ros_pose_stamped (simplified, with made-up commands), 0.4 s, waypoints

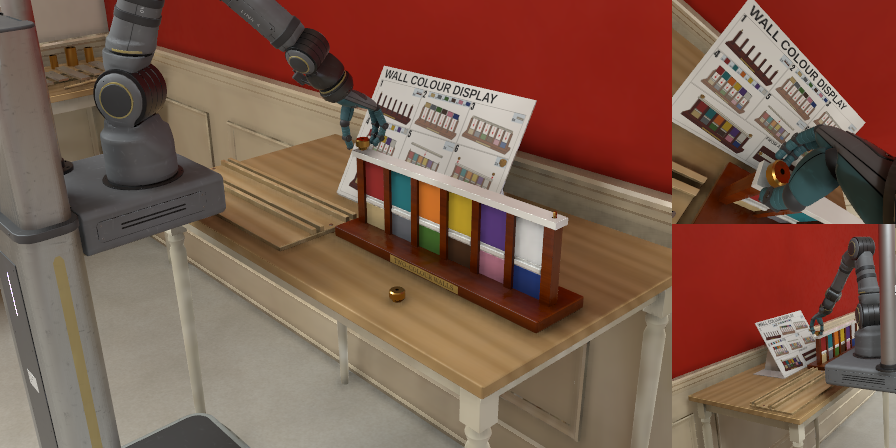R 418 -214 971, 0 0 -100, 96 -27 0, 37, tips 13 14 105, 20 64 105, 6 64 105. Base. Camera -530 -1346 1461, 56 72 -41, 78 -63 -5
pose: {position: {x: 0.4181, y: -0.2139, z: 0.9707}, orientation: {x: 0.798, y: 0.603, z: -0.003, w: 0.001}}
gripper: {position: 0.0368}
thumb: {thumb_x: 0.0132, thumb_y: 0.0143, thumb_z: 0.1047}
index: {index_x: 0.0204, index_y: 0.0636, index_z: 0.1055}
middle: {middle_x: 0.0058, middle_y: 0.0637, middle_z: 0.1054}
base: {forward: 0.0000, left: 0.0000, turn_left: 0.000}

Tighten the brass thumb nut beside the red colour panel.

pose: {position: {x: 0.4195, y: -0.2138, z: 0.9716}, orientation: {x: 0.531, y: 0.847, z: 0.001, w: 0.000}}
gripper: {position: 0.0366}
thumb: {thumb_x: 0.0134, thumb_y: 0.0142, thumb_z: 0.1047}
index: {index_x: 0.0204, index_y: 0.0636, index_z: 0.1054}
middle: {middle_x: 0.0058, middle_y: 0.0638, middle_z: 0.1054}
